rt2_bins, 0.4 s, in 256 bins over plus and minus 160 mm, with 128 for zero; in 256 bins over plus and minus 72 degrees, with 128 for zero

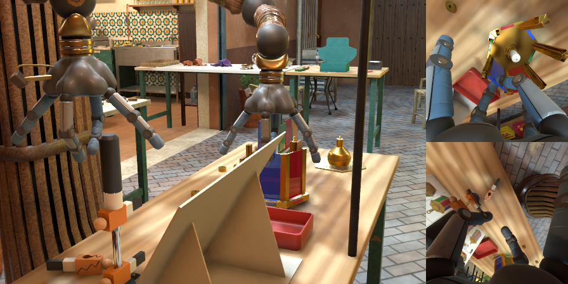R 416 -427 238, 0 0 -100, -25 97 0, 35, tips 0 -27 179, 146 0 157, 0 27 179, -146 0 158. L 644 -6 144, 0 -4 -100, -12 99 -4, 0, tips 0 9 178, 123 0 174, 0 -8 179, -116 0 177. Base. Camera 1033 -1124 474, -43 87 -24, 90 44 -2

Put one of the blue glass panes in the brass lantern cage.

0 128 128 128 128 128 128 210 128 128 128 128 128 128 128 128 128 128 128 128 128 130 153 128 128 129 250 128 136 130 128 128 128 128 118 132 128 128 128 128 128 128
